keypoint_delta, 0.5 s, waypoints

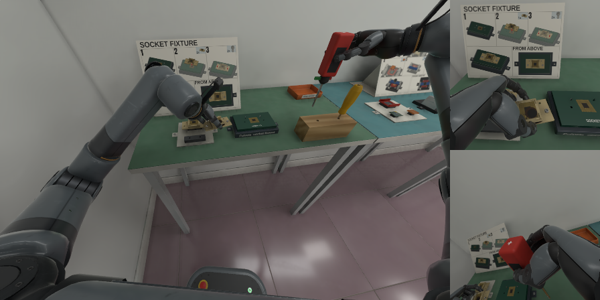R 326 130 510, -90 44 -1, 0 3 100, 36, tips 19 19 124, 26 71 125, 6 71 124, -15 71 121. L -36 326 452, 51 83 21, 48 -8 -87, 28, tips 16 -15 124, 26 -75 125, 6 -45 63, -14 -43 57. Base. Camera 401, 0 73 69, 100 0 0

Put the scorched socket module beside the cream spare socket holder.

R500499499499500516499499486t504536488i498480494m500489496r500495499 L431511465489501525497500495t503483498i498516496m500500500r500500500 B500500500
